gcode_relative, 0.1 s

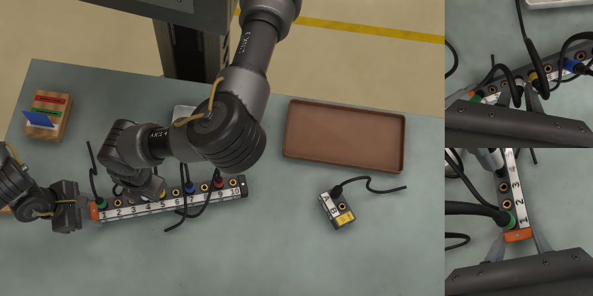R 538 -34 22, -22 44 -87, 89 45 0, 50. L 472 78 72, 0 0 -100, 16 99 0, 25. Base. Camera 763 353 1274, -35 -10 -93, -28 96 0

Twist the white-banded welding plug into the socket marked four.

T1 G91 G1 X0.0 Y0.0 Z0.0 A0.0 B0.0 C0.0 S39.9
T2 G91 G1 X0.1 Y-0.1 Z7.2
